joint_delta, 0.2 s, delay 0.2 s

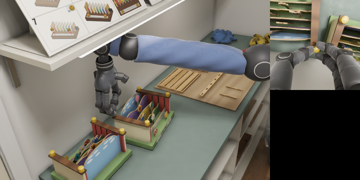R joints 41 12 18 60 -16 -103 -58, 949 -525 969, -1 0 -100, 61 79 0, 3, tips 0 -14 177, 15 12 179, -15 11 178. Torso joints 944. Base. Camera 984 385 1595, -12 -84 -52, -98 19 -7

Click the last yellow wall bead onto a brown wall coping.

R488497507522498492498497t500512495i500489495m500493497 B500500500
